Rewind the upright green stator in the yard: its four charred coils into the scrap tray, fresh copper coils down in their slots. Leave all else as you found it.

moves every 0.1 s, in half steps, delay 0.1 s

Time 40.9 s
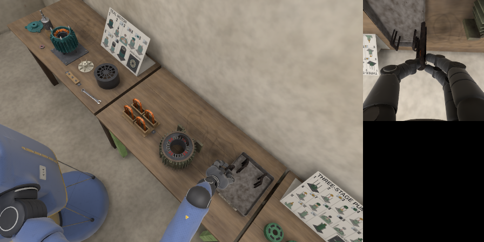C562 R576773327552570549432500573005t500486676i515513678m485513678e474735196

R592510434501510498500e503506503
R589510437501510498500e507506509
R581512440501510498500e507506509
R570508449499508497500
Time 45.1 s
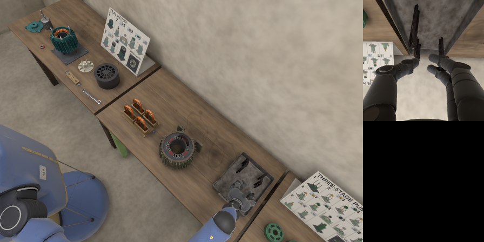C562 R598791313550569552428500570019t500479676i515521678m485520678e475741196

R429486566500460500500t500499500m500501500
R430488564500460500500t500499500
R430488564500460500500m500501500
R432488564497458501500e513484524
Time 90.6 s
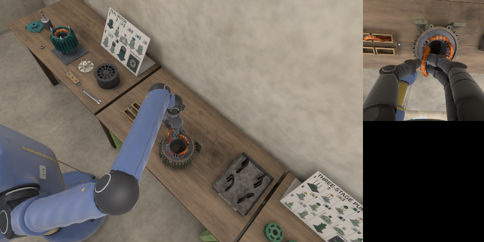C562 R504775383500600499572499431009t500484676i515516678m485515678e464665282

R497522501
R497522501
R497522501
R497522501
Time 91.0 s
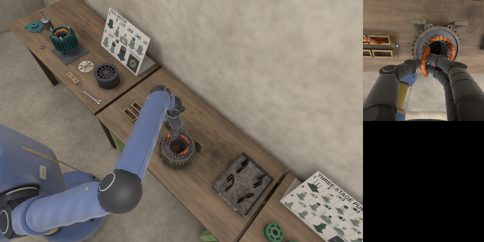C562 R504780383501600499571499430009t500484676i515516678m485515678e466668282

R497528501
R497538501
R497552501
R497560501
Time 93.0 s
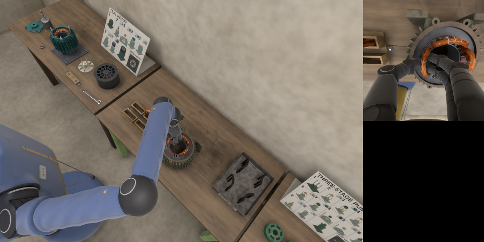C562 R504801383501600499571499430019t500479677i515520678m485520678e476681282

Rt500499500m500501500
hold
Rt500499500
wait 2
R498488499
R498474499
R497452501
R494436504500502500500
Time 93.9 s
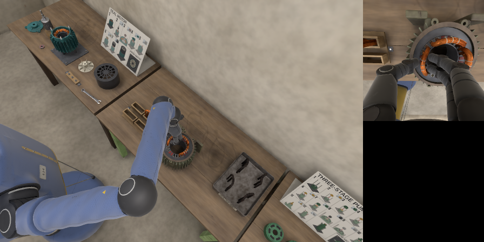C562 R504797383501600499571499430020t500478677i515520678m485520678e474679281

R490434511500510500500
R481444523500522500500
R472460537500536500500
R463478548500546500500
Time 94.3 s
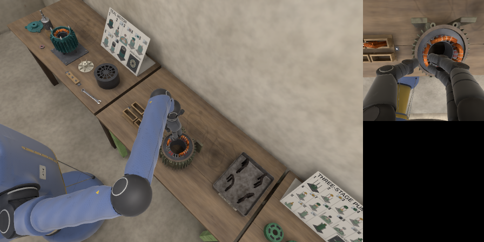C562 R501784387501600500560499420020t500478677i515520678m485520678e471675283

R455492558500556500500e499506551
R450500567500564500500e489498560
R449504569500566500500e482492561
R447506568502568501500e489502560
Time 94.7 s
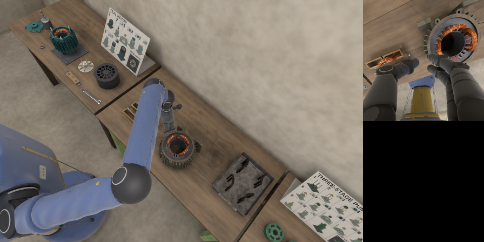C562 R493783398501600499526499403020t500478677i515520678m485520678e469674295

R448508566502568501500e496512556
R450510567502566501500e487504559
R449510569502566501500e486504561
R449512569503566499500e494518557
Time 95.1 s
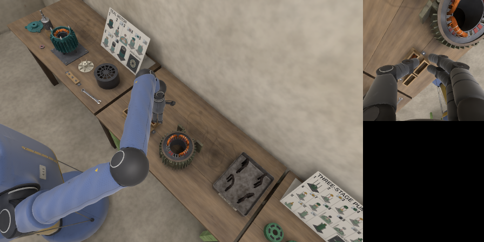C562 R483785412500600499478499402020t500478677i515520678m485520678e466675307

R451522565503564499500e500528558
R455532560502558501500e489516558
R465542545502546501500e494514547
R476550530502530501500
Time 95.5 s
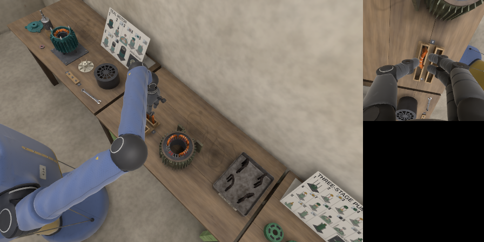C562 R474790425500600500439500421020t500478677i515520678m485520678e465678319

R489546513
R494532504500504500500
R498514499
R498504499
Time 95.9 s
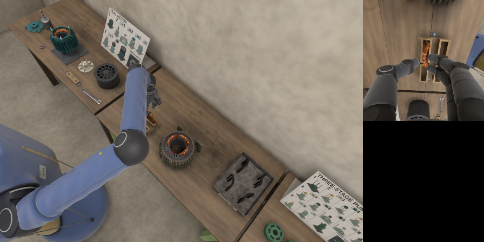C562 R472798428500600499431500427020t500478677i515520678m485520678e467683322

hold
hold
R497510501
R496520499
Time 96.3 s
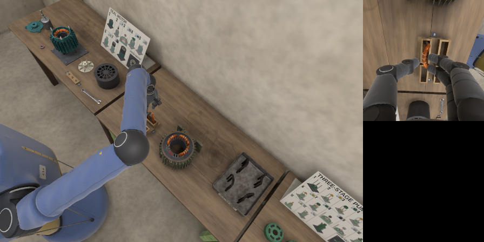C562 R472798428500600500431500427020t500478677i515520678m485520678e467683321

R496534499503500499500
R498540499
R498538499
R497526501500498500500
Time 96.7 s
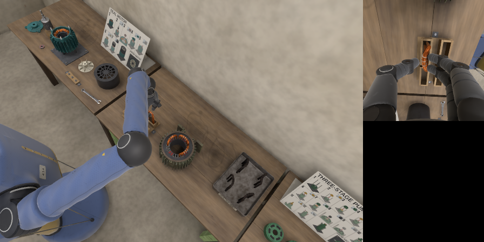C562 R472805427500600501431501427020t500478677i515520678m485520678e470687321

R497514501
hold
hold
Rt500504500i500495500m500496500
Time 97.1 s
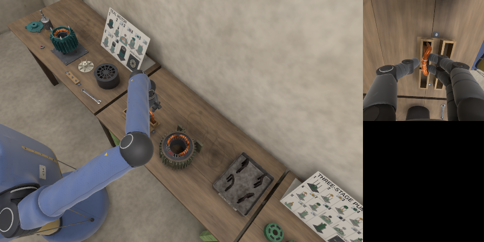C562 R472807427500600501432501427020t500478677i515520678m485520678e470688322

Rt500505500i500494500m500495500
Rt500505500i500494500m500495500
Rt500502500i500497500m500495500
Rt500504498i500496498m500497499
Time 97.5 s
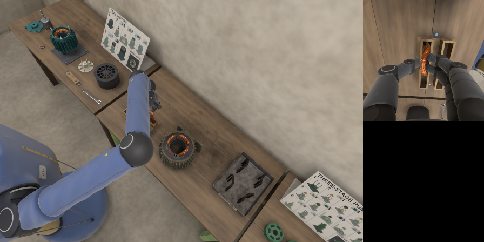C562 R472807427500600501432501427012t500481677i515516679m485516679e470688322

Rt500512495i500490496m500492497
Rt500519491i500485493m500487494
Rt500521490i500484493m500485493
Rt500520491i500484493
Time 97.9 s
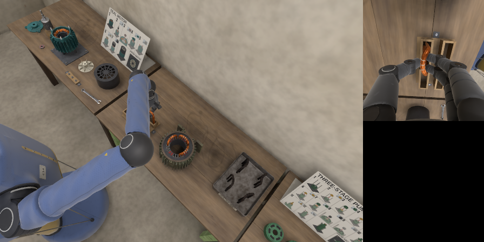C562 R472808427500600501432501427009t500484676i515515678m485515678e470689322

hold
Rt500519492
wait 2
R498488499
R497472501
R497446501e480468497
R497424501498500499500
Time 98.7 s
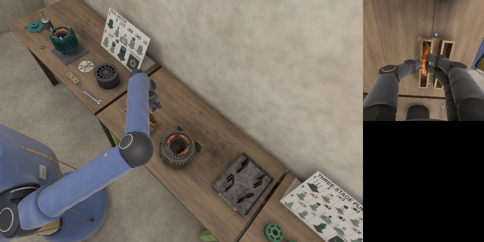C562 R472804427500600501432501427009t500484676i515515678m485515678e469685321

R497404501
R498394499499502502500
R502400494499510502500e464444489
R505410485498522499500e454434485
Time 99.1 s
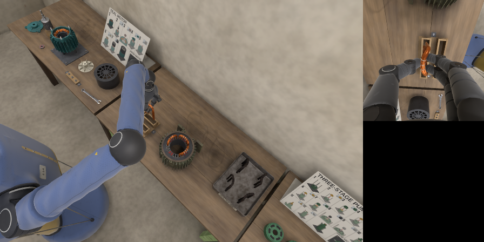C562 R472784427500600501431500428009t500484676i515515678m485515678e462674318

R512428473498540499500e468450476
R519444460500556500500e481462463
R524462451500566500500e492472457
R522472451500568500500e503486456
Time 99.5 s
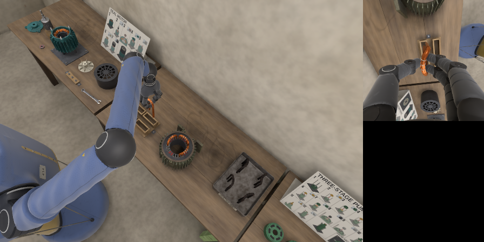C562 R475770421500600500412500453009t500484676i515515678m485515678e457665311

R522482453500568500500e504490459
R522490451500568500500e502488460
R520492450498568499500e509494458
R522494453500568500500e517504459
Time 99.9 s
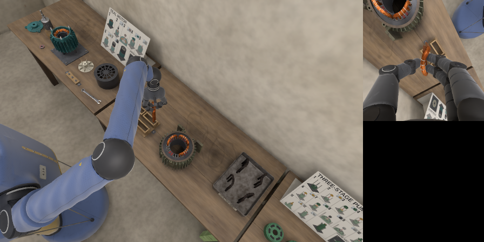C562 R480767410500600500400500500009t500484676i515515678m485515678e459663301

R524496453500568500500e504494461
R522494451499568502500e502492460
R520492452498568499500e511502459
R522496451498568499500e509500458
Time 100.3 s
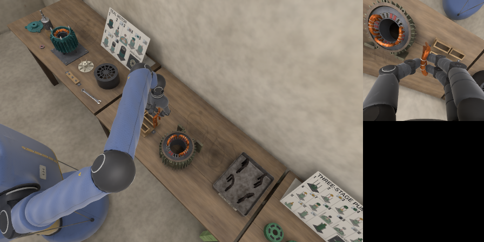C562 R485765400500600500412500548009t500484676i515515678m485515678e461663292

R522498453500568500500e497492461
R522494453500568500500e502496460
R522492451500568500500e513510458
R522494453500568500500e506502460
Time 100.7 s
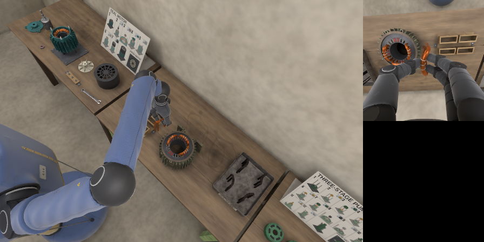C562 R491765390500600500446500584009t500484676i515515678m485515678e462663283

R522496453500568500500e494492464
R522494451498568499500e499496461
R522494451500568500500e511510459
R522494451500570500500e502500460
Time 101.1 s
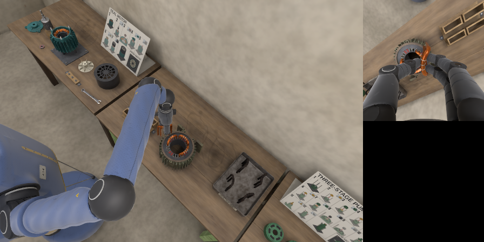C562 R496764380500600500492500600009t500484676i515515678m485515678e462663274

R522496451500568500500e492490465
R522496453498568499500e496498464
R522502453500568500500e510514461
R521512454500564500500e516524461
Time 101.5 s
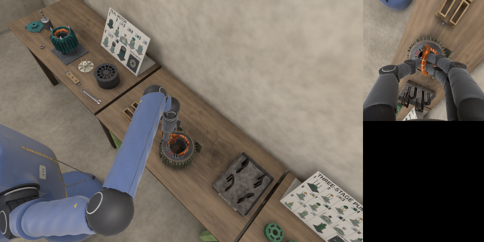C562 R501763369500600500540500591009t500484676i515515678m485515678e462663265

R515526465500550500500e520526469
R508538477498534499500
R503538491498518499500
R499530497
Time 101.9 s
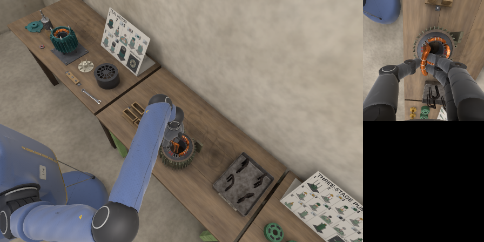C562 R505769363500600500568500573009t500484676i515515678m485515678e466668261

R496516501
hold
hold
hold
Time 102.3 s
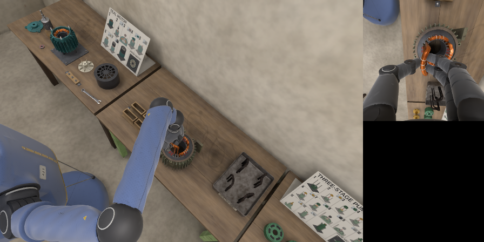C562 R505772362500600499568501573009t500484676i515515678m485515678e467669261

hold
R499508502
R499518502502500501500m500484493
R499526502
R499524502
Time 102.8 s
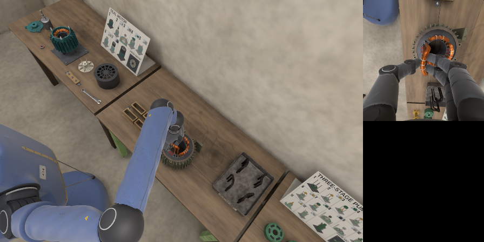C562 R505775363499600500568500573009t500484676i515515678m485515678e469671260

R499524502e508510503
R499522502e506508502
R497520501e506510500
R496522501e509512499
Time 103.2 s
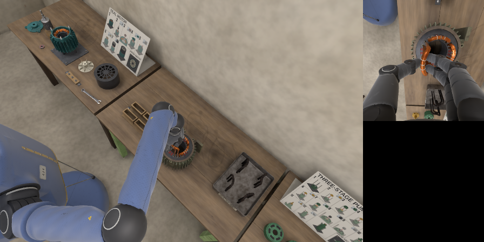C562 R505780363499600500568500573009t500484676i515515678m485515678e470673260

R497528501e513516500
R497538501e515520501
R497552501e519526501
R497562501e521530501
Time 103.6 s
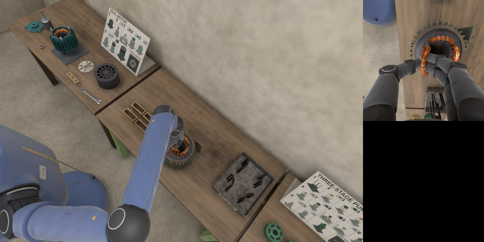C562 R505788363499600500568501573009t500484676i515515678m485515678e473677261

R497560501e521530501
R497552501e518528502
R498534499e513520500
R498524499e509514499
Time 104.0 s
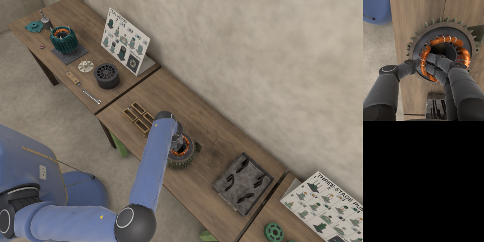C562 R505799363499600500568501573009t500484676i515515678m485515678e477682262

R497510501e504508499
Re503504499
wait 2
R500504500t500509496i500492497m500492497
Rt500499500i500499500m500499500
Rt500499500i500502500m500502500
Rt500498500i500503500m500503500
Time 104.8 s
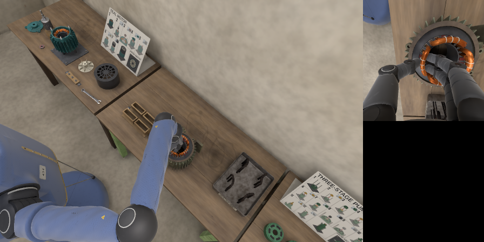C562 R505801363499600500568500573012t500481676i515516678m485516678e477683261

Rt500498500i500504500m500504500
hold
hold
hold
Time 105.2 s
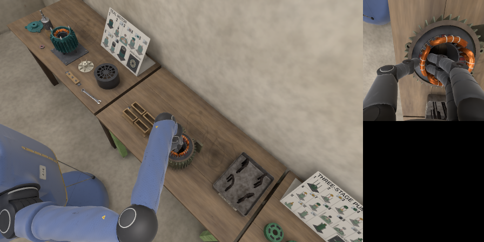C562 R505801363499600500568500573017t500479676i515519678m485519678e477683261

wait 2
R497490501
R497476501t500496500i500504500m500504500
R497452501t500487500i500513500m500512500e484476496
R496430499t500479500i500520500m500520500e476464496
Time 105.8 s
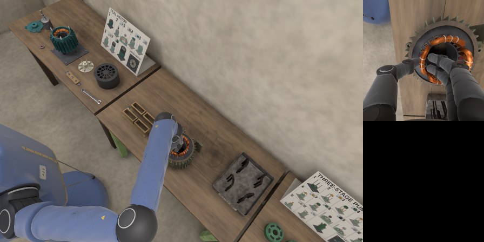C562 R505798363499600500568500573022t500477676i515522678m485521678e476681261

R498412489t500479500i500522500m500522500e471458487
R501406475t500486500e467458475
R505414451e467464456
R507430428e469472440
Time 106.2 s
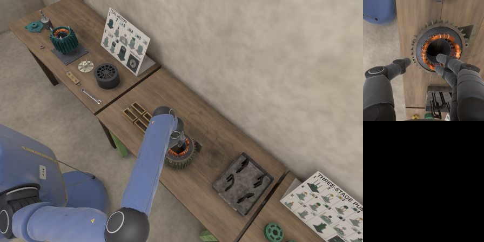C562 R506780359500600501568500573067t500455677i515544678m485544678e469672255

R511446410e473482428
R511458406e474490426
R510468414e475494433
R508474426e469482450
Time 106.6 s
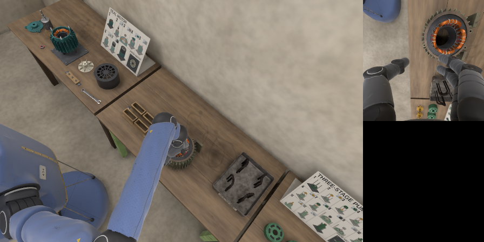C562 R508769341499600501568499573069t500453677i515545678m485545678e463670239

R505480446e468474471
R501486468e474476488
R498496487e488488498
R499498496e497494501
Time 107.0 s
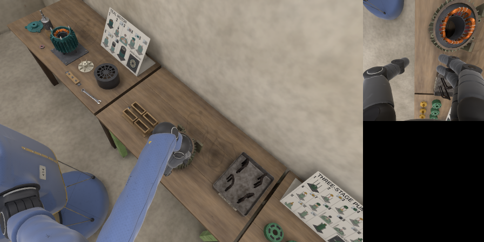C562 R510765331499600501568500573069t500453677i515545678m485545678e458666234

Re501498503
R497500501
hold
hold
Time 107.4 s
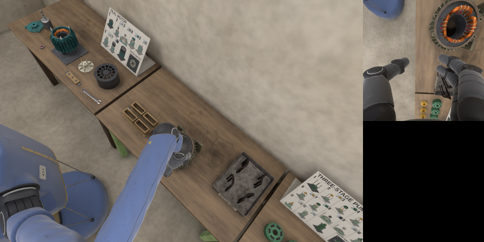C562 R510765331499600500568500573069t500453677i515545678m485545678e458666234

hold
hold
hold
hold
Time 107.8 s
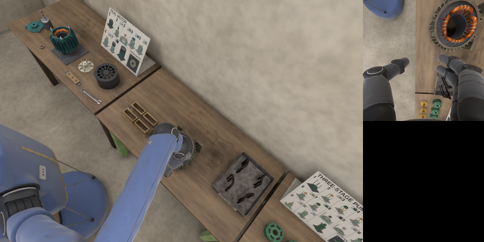C562 R510765331499600500568500573069t500453677i515545678m485545678e458666234

hold
hold
hold
hold
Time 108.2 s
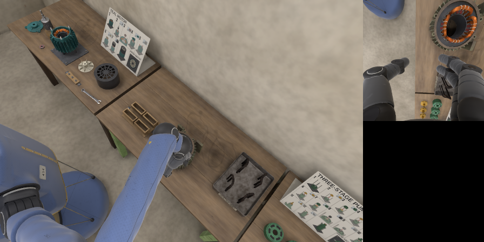C562 R510765331499600500568500573069t500453677i515545678m485545678e458666234

done
